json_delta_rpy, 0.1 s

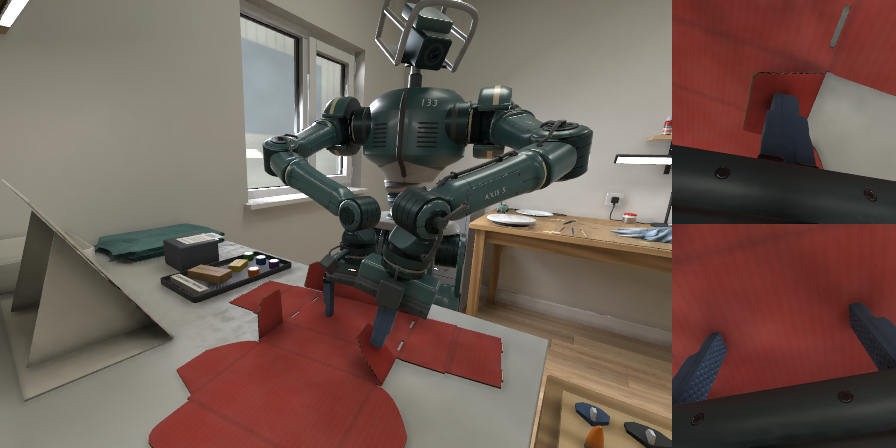R 464 13 815, 0 0 -100, -1 -100 0, 106. L 562 92 849, 1 -23 -97, -1 97 -23, 0. Base. Camera 988 218 1127, -88 -42 -22, -44 90 2

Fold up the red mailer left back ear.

{"right": {"grip": 0.97}, "left": {"position": {"x": -0.2, "y": 7.2, "z": 16.3}, "rotation": {"roll": 3.5, "pitch": -0.1, "yaw": 0.0}}}
